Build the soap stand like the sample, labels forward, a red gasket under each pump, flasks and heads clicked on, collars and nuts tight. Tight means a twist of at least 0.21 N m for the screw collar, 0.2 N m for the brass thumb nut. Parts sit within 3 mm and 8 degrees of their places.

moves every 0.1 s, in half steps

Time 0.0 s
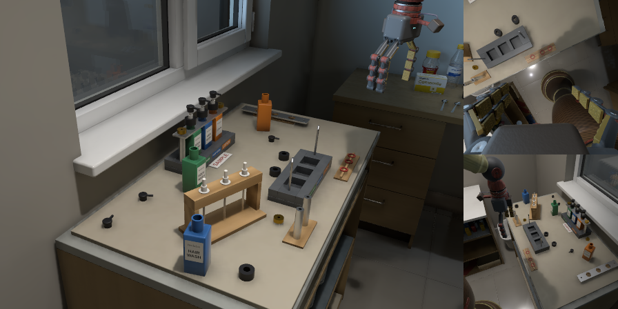C528 R606591522499600500576501565132e692467497

R504496499500500500460
R503498491500502500460
R503500478500504500460
R503506451500508500500
R502510422500512500500
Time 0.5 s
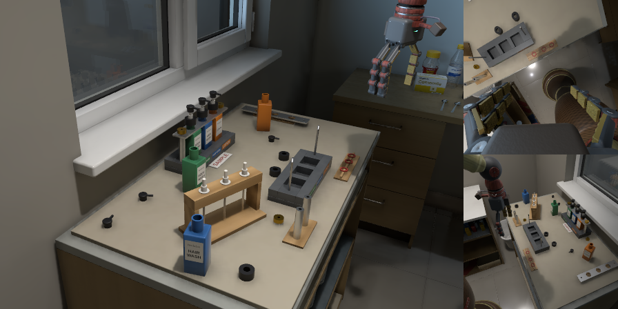C528 R606592516500600500578500562125e692467496

R503516392500516500460
R503518373500518500460
R502520365498520501460
R502522365498520501460
R503522373498520501460
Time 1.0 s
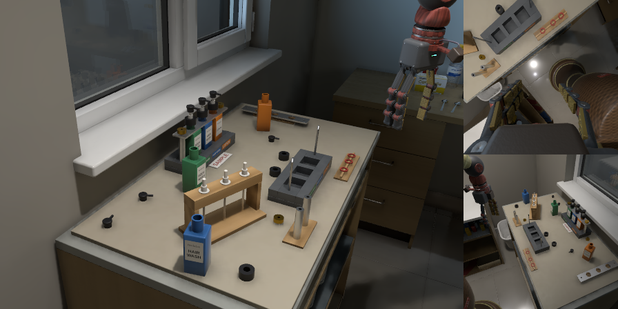C528 R605598483500600501588499548080e691468488

R502518384498518501460
R503512411496514501464
R504508440496508501500
R503502470498504501500
R503498489
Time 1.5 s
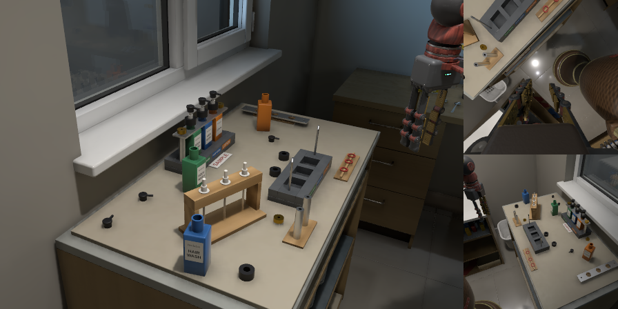C528 R605601466500600501592500540039e687469482

hold
hold
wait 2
R504496501
R506494500
hold
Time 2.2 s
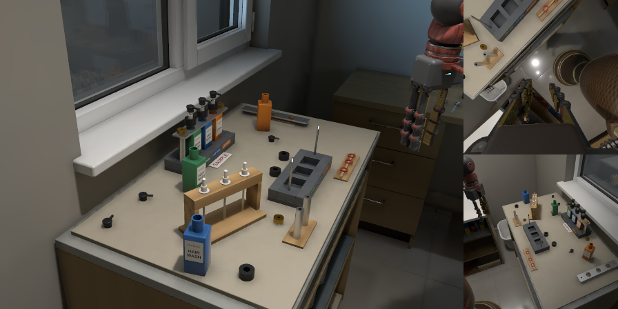C528 R605601466500600500592500540039e688469482

hold
hold
hold
B503506500
B509516500
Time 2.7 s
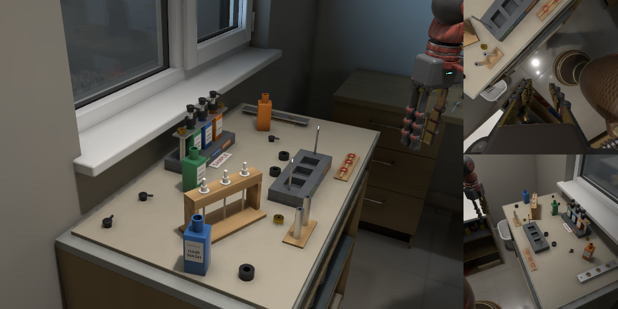C528 R605600466500600500592500540039e687469482

B516528500
B522539500
B526548500
B530554500
B532557499
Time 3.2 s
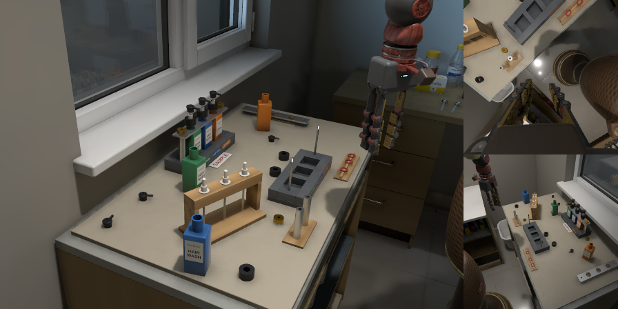C528 R578601460500600500592500540039e664470477

B533558499
B531557500
B529553500
B525546500
B520536500
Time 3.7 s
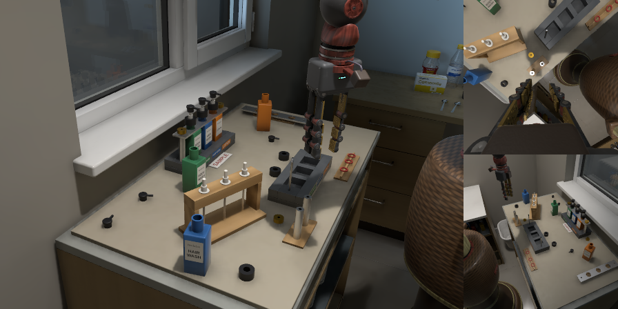C528 R548601454500600500592500540039e634469471

B514525500
B508513500
hold
hold
hold
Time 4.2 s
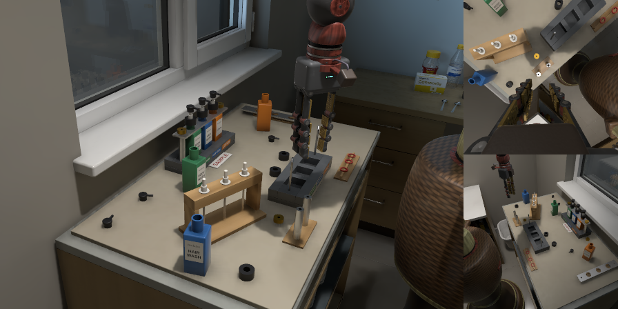C528 R544600453500600500592500540039e627469470

hold
R497500499
R500502500
R504512501e496518499
R506530500e495536497
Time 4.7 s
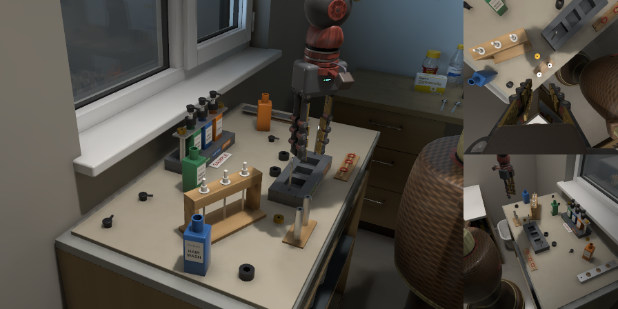C528 R543603453500600500592500540039e626470469

R506546500e491550499
R502550499e489550497
R502548499e489548497
R502542499e493546498
R504540501e493546498
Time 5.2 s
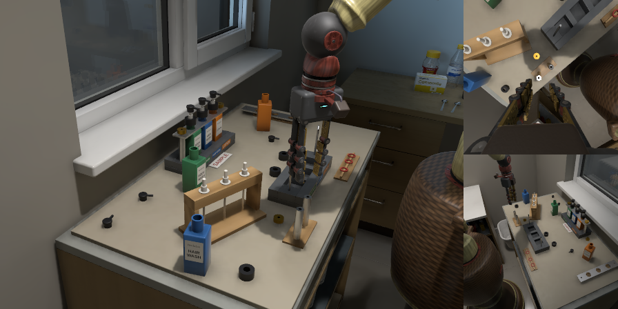C528 R543616453500600500592500540039e625482469

R504538501e496546499
R502538499e496546499
R502532499e497546499
R502520499e500534500
Re497514499
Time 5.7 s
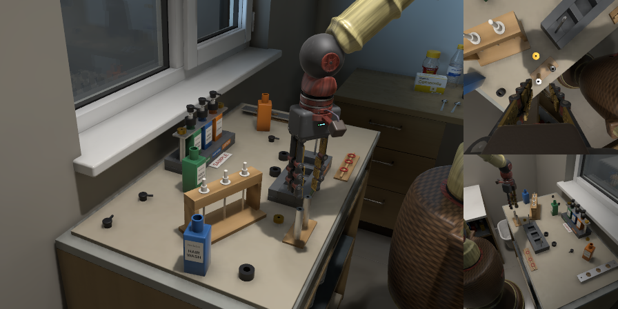C528 R543624453500600500592500540039e626493469

hold
hold
hold
hold
R501506497
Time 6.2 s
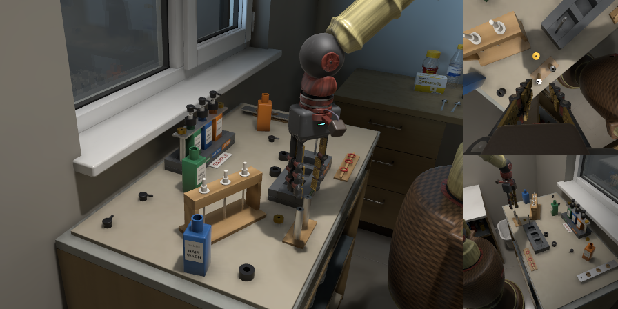C528 R543624453500600500592500540039e626493469

R503514495
R501518496
R501514496
R501508497
R502502499
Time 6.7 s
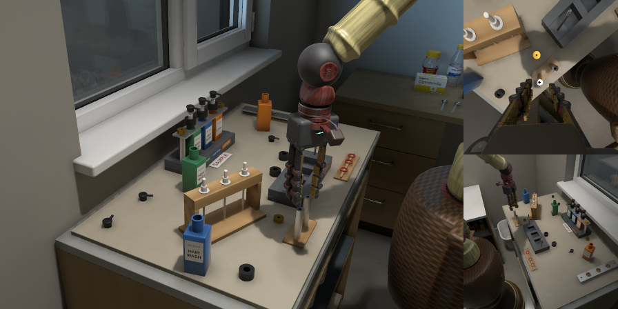C528 R543628452500600500592500540039e623494468

R502500499
hold
hold
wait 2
R501508502
R498522501
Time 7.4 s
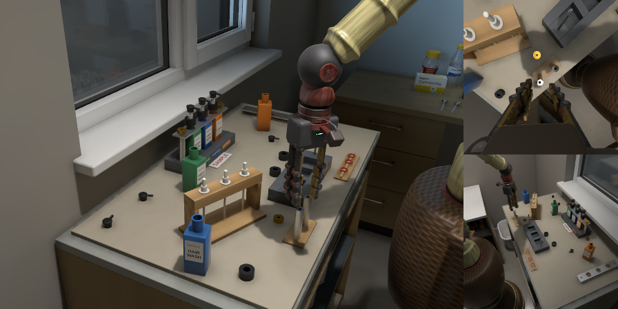C528 R543629452500600500592500540039e622494468

R498538501
R500546500
R502548499500502500500
R504542501500502500470
R504528501
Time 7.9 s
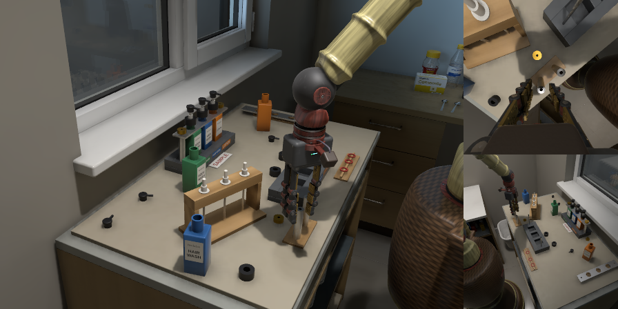C528 R542641452501600500592499539039e615498467

R504514501
R502502499
hold
hold
hold
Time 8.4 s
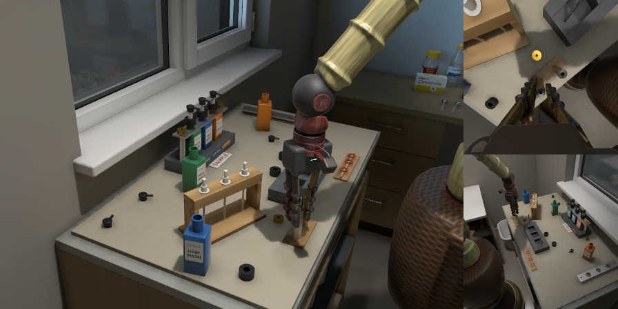C528 R542643452500600500592500539018e613499466

hold
hold
R502482499
R503462501500500500493
R503430503500498500500
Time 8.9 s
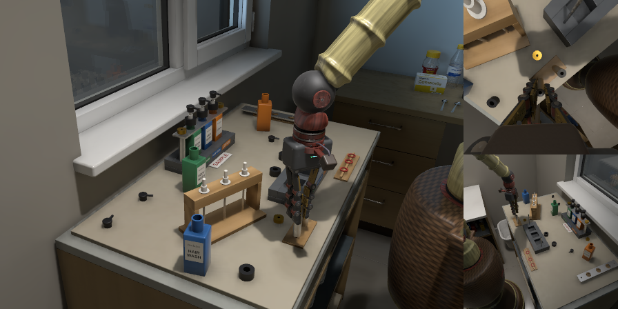C528 R542640452500600500592499539015e615498467

R503408510
R502396525500494500500
R500398544500488500500
R499404574500480500500
R500412597501476497500
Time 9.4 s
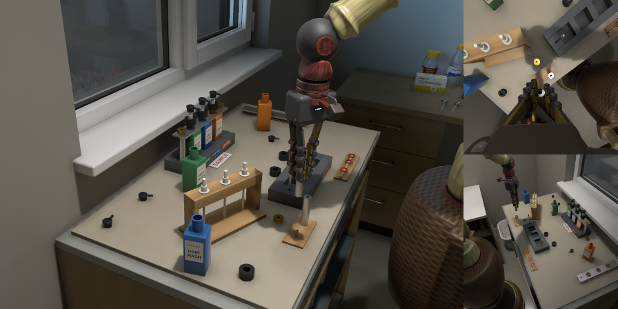C528 R542616461500600500588500547015e630491472

R500418609501472497500
R501426611502472499500
R501434599502474499500
R501450582504480499500
R501482554504486499500
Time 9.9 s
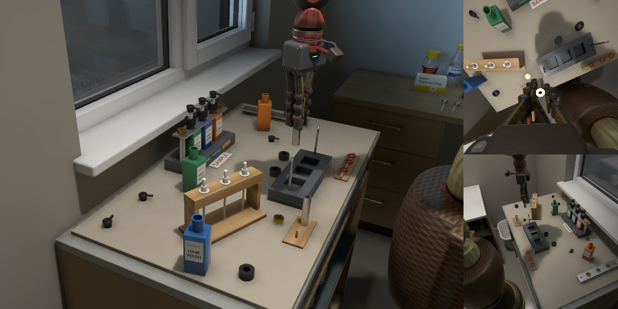C528 R541599487500600500576500565015e637488478

R502512531502492499500
R502524512
R503518503
hold
hold
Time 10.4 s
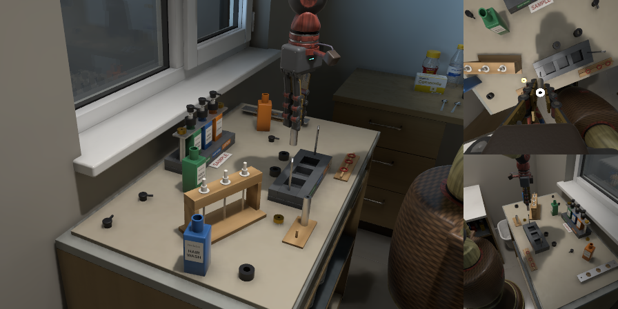C528 R541603491501600501573499568015e635489479

hold
hold
hold
hold
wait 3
R504512499
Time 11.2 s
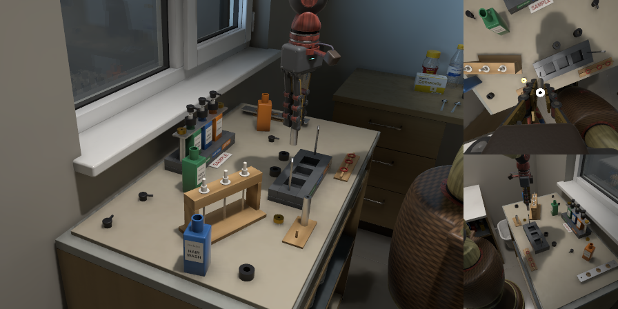C528 R541603491500600501573499568015e635489479

R506528498499500503500
R508540498
R508540499499500504500
R506538500
R504536499
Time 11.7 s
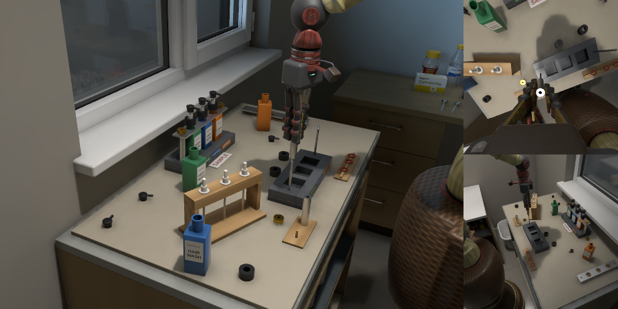C528 R542612490499600500573501568015e632490479

R504552499
R504572499
R502582499
R504578499
R504556499
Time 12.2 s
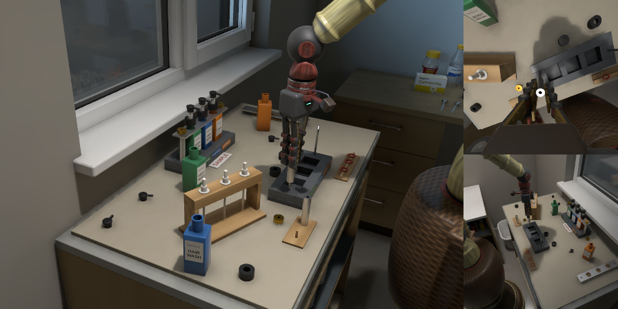C528 R542630490499600500573501568015e622494480

R504534499
R504512499
hold
hold
R504498499500500500517
hold
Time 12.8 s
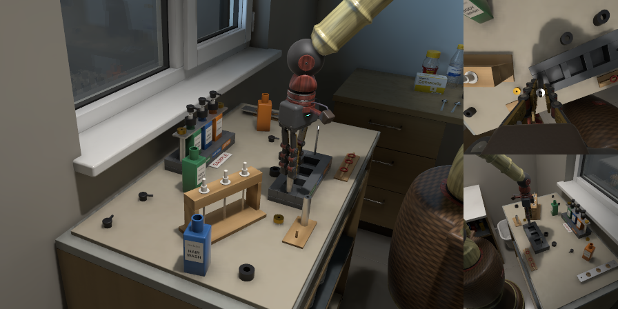C528 R542635490498600500573501568015e620496480

hold
hold
hold
hold
hold
hold
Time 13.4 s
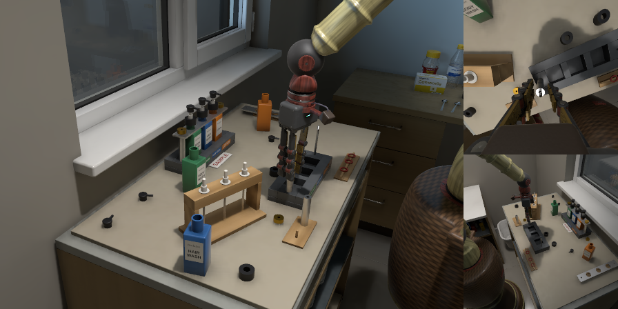C528 R542636490498600500573501568032e620496480

R502480499
R502460499
R503430501
R504414499500500500508
R508424480
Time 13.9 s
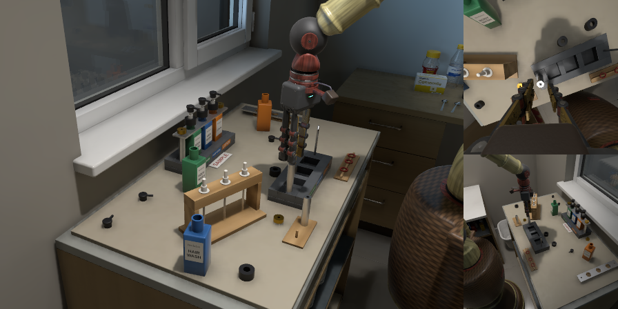C528 R542622490498600500573501568032e627493480

R513452456499498498500
R522478419
R527496395
R530518398
R523538421497498499500
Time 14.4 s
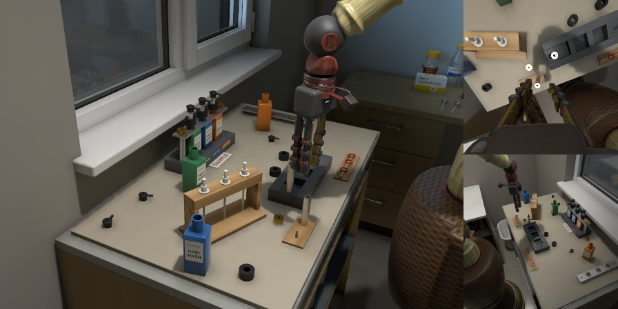C528 R547620468499600501573500569040e633491474

R515546457497498499500
R507542483
R503528497
R502514499
R504504499
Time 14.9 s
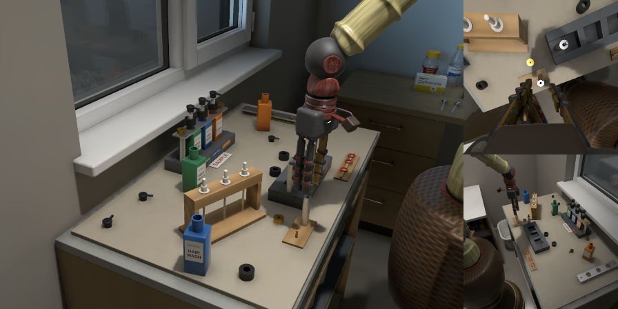C528 R548629465500600500572500569040e628493473

R504500499
hold
R503498501
hold
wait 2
R502508499
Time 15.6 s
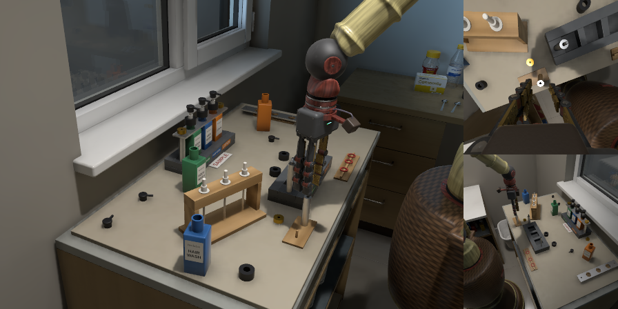C528 R548629465500600499572501569040e628493473

R502520499
R503536501
R503544501
R503546501
R504540499500500500469
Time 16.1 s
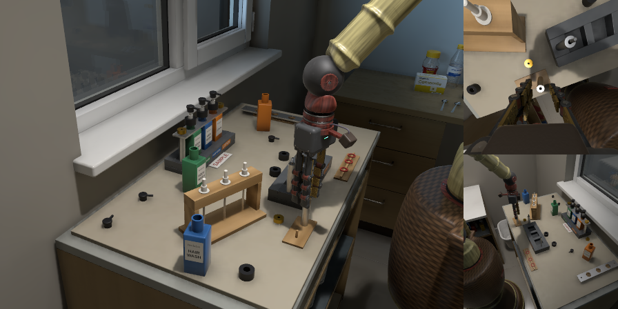C528 R548639465500600500572500569040e622496472

R504526499
R502512499
hold
hold
hold
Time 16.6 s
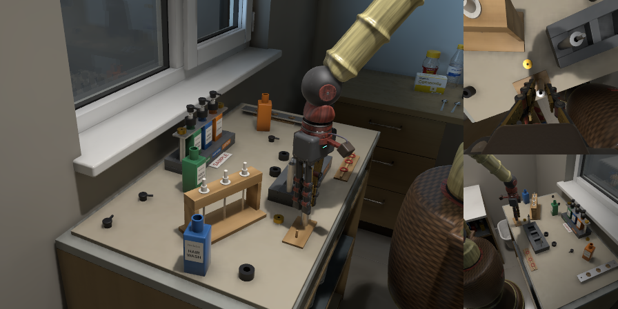C528 R548643465500600500572500569020e619497472

R504498499
hold
hold
R503482501501500502493
R503462501
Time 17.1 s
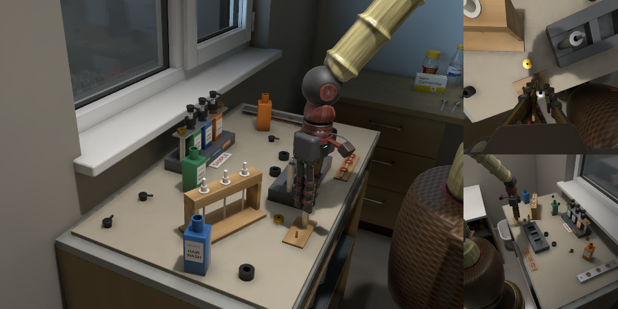C528 R548642465500600500572500569015e620497472

R504430507
R509412520
R516410556499500498500
R523424589
R527438615
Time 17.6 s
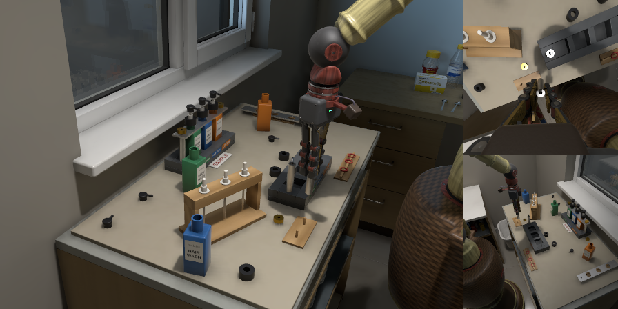C528 R551623475499600499572502569015e634491476

R530444623
R531446627
R531446627
R531446627
R533448626
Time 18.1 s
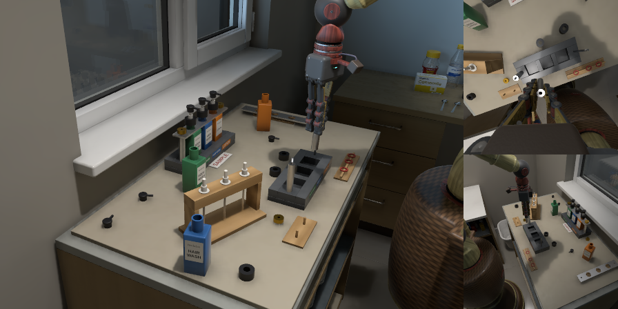C528 R558610506499600498572502569015e645488480

R531446629
R533448626
R529452615
R525464597
R517492566501500497500
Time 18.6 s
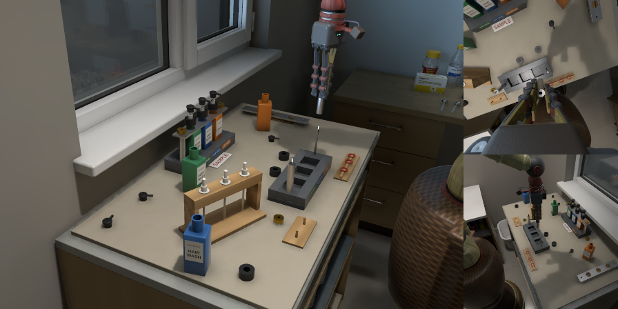C528 R565598536499600499572502569015e646488484

R510516539
R505524515
R504516505
R504506499
hold
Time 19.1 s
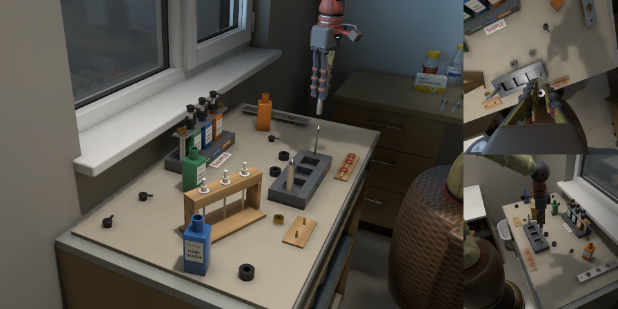C528 R566603541500600499572500569015e643488486

hold
hold
hold
hold
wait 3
R506512500
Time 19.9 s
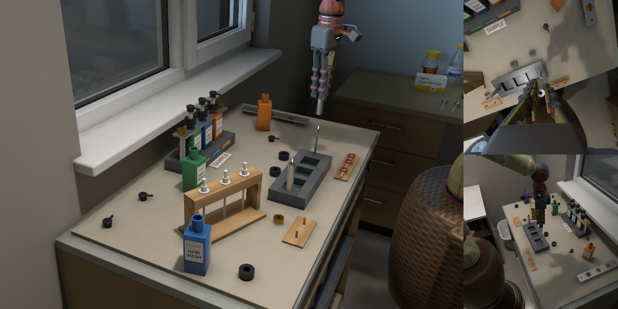C528 R566603541500600499572500569015e643488486

R506528500
R508540499
R506538498503500501500
R506536498
R504536499
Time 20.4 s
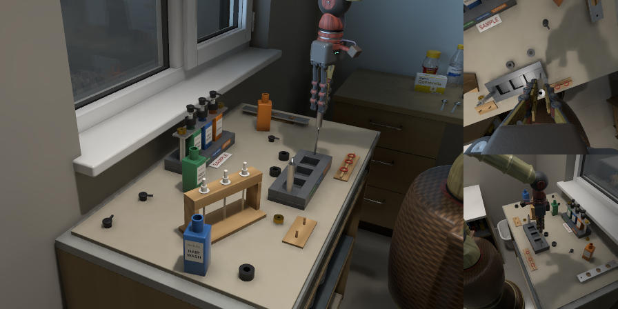C528 R567613541500600500572500569015e640490488

R504554499
R502574499
R502584499
R502576499
R504558499
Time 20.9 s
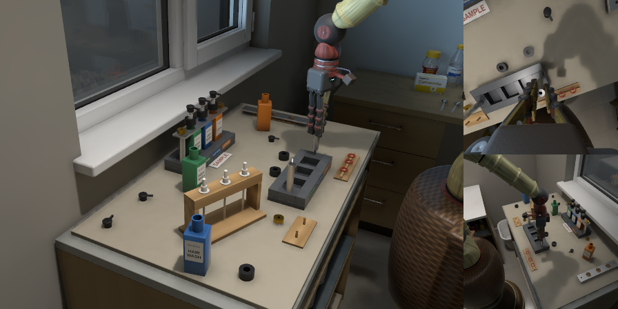C528 R567632541500600500572500569015e631494494

R504534499
R504512499
R504502499
hold
hold
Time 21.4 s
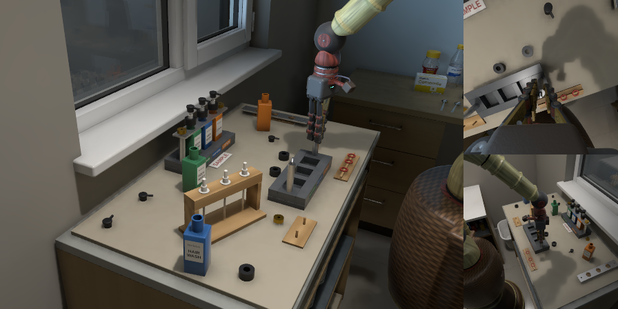C528 R567635541500600500572500569015e629495496

R502498499498500501517
hold
R502498499500500500500
hold
hold
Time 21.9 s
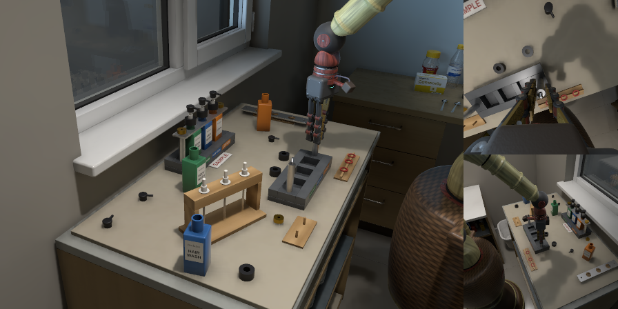C528 R567635541500600500572500569025e629495496

hold
R504496501
hold
hold
hold
R502480499
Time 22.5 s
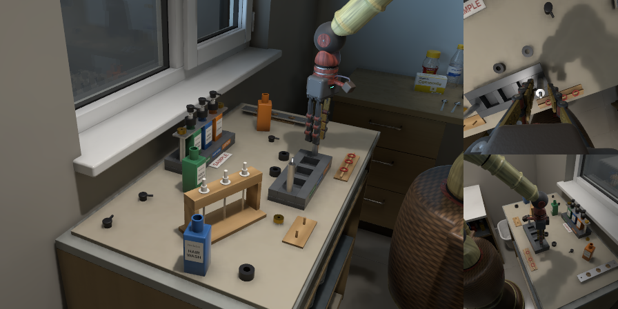C528 R567635541500600500572500569032e629495496

R502460499
R503426501
R502404506500500500512
R491404524
R476426548
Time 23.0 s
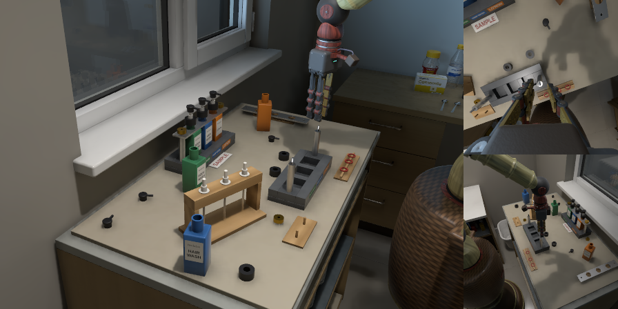C528 R567618542499600500572500569032e637491491

R457458581
R442482607
R438496619
R438496621
R440496620
